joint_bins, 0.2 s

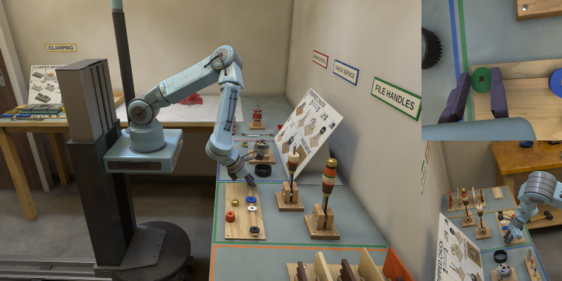R joints 4 57 -47 122 -44 -73 -118, 507 -258 27, 61 6 -79, 10 -99 0, 30. Torso joints 514. Base. Camera 419 -1148 592, -6 91 -41, 100 6 -2

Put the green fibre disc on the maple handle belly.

126 125 126 129 127 131 131 87 128 128 128 128
